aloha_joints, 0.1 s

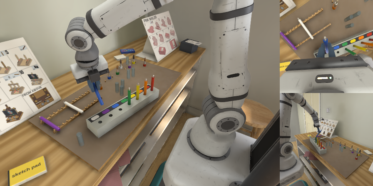R joints -25 11 110 -19 59 63, 498 140 148, 15 -23 -96, -47 -87 14, 11. Torso joints 345. Base. Camera 111 499 502, 38 -71 -59, -86 -50 5
[-0.442, 0.189, 1.923, -0.328, 1.021, 1.094, 0.10, 0.345, 0.000, 0.000, 0.000]

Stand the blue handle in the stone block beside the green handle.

[-0.540, 0.099, 2.039, -0.509, 0.998, 1.391, 0.08, 0.345, 0.000, 0.000, 0.000]
